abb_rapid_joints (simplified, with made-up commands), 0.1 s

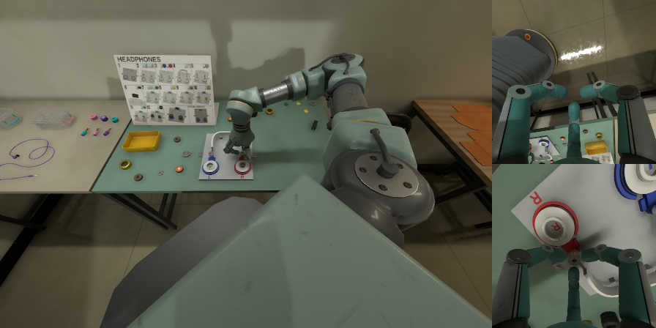R joints 84 62 -104 117 -128 89 -135, 409 -318 38, 0 -1 -100, 97 -24 0, 25, tips 0 -21 133, 18 10 133, -18 10 133. L joints 74 80 -60 134 -127 127 74, 314 369 199, 0 0 -100, 42 91 0, 22, tips 0 19 133, 17 -10 132, -17 -9 133. Torso joints 361. Base. Head -41 55. Camera 78 -47 585, 42 -37 -82, -66 -75 0
T_ROB_R: MoveAbsJ [83.7,61.7,-103.6,116.9,-128.1,89.0,-135.2], v10, fine, tool0;
T_ROB_R: g_MoveTo 25.4;
T_ROB_R: Set_thumb [0.0,-20.8,133.0];
T_ROB_R: Set_index [18.1,10.4,132.9];
T_ROB_R: Set_middle [-17.8,10.0,132.6];
T_ROB_L: MoveAbsJ [74.1,80.2,-60.2,134.4,-127.4,127.3,73.9], v10, fine, tool0;
T_ROB_L: g_MoveTo 22.2;
T_ROB_L: Set_thumb [0.0,19.1,132.6];
T_ROB_L: Set_index [16.7,-9.5,132.4];
T_ROB_L: Set_middle [-16.7,-9.3,132.9];
Set_torso [361.5];
Set_base [0.0,0.0,0.0];
Set_head [-41.2,55.4];

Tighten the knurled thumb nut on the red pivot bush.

T_ROB_R: MoveAbsJ [84.1,61.6,-104.2,116.9,-128.0,88.6,-138.8], v30, fine, tool0;
T_ROB_R: g_MoveTo 25.1;
T_ROB_R: Set_thumb [0.0,-20.7,133.0];
T_ROB_R: Set_index [18.2,10.5,133.0];
T_ROB_R: Set_middle [-18.2,10.0,132.7];
T_ROB_L: g_MoveTo 22.4;
T_ROB_L: Set_thumb [0.0,18.1,132.7];
T_ROB_L: Set_index [16.8,-9.6,132.4];
T_ROB_L: Set_middle [-16.4,-9.1,132.8];
Set_base [0.0,-0.2,0.0];
Set_head [-41.0,55.4];
